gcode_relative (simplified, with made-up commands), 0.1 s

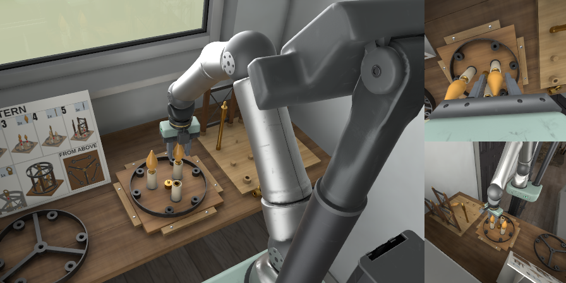R 548 -4 885, 1 0 -100, -18 -98 0, 43. Camera -203 416 1719, 60 -44 -67, -51 -85 10

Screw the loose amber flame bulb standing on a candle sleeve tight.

G91 G1 X0.0 Y0.1 Z0.0 A-0.3 B0.1 C11.4 S43.5
